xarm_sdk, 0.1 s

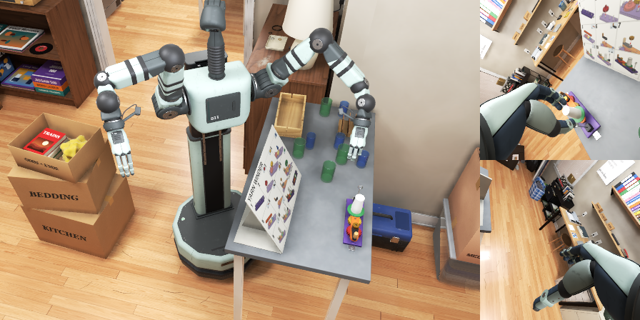R 382 -411 406, 0 0 -100, 100 0 0, 81, tips 13 -10 103, 18 89 104, 3 90 105, -11 90 102. L 463 410 250, 0 1 -100, -82 57 0, 28, tips 13 -19 104, 20 -59 105, 5 -60 105, -8 -33 55. Base. Camera 1402 -415 1382, -66 25 -71, 35 94 1
right.set_servo_cartesian([382.3, -410.5, 405.9, -179.9, 0.0, 90.0])
right.set_gripper_position(850)
right.move_thumb(12.5, -10.4, 103.3)
right.move_index(17.7, 89.0, 104.3)
right.move_middle(3.3, 89.6, 105.3)
right.move_ring(-10.5, 89.9, 102.2)
left.set_servo_cartesian([462.6, 409.8, 249.7, 179.8, 0.7, -124.8])
left.set_gripper_position(293)
left.move_thumb(12.6, -19.2, 104.2)
left.move_index(20.0, -59.4, 105.2)
left.move_middle(5.2, -59.7, 105.4)
left.move_ring(-8.2, -33.4, 55.5)
base.move(0.0, 0.0, 0.0)

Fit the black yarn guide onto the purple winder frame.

finish()
